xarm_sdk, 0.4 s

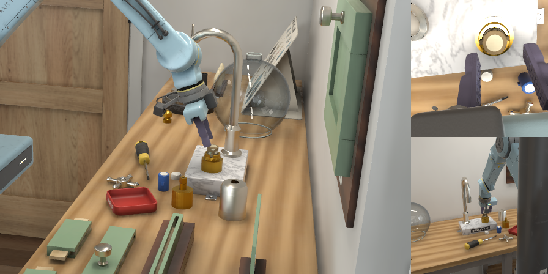R 658 35 956, 38 2 -93, 3 -100 0, 41. Base. Camera 791 -1356 1415, -9 94 -32, 99 12 6
arm.set_servo_cartesian([658.3, 35.1, 955.8, -179.8, -22.3, 1.9])
arm.set_gripper_position(485)
base.move(0.0, 0.0, 0.0)

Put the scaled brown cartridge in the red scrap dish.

arm.set_servo_cartesian([670.1, 30.6, 938.2, -179.8, -22.5, 2.0])
base.move(-0.2, 0.0, 0.0)
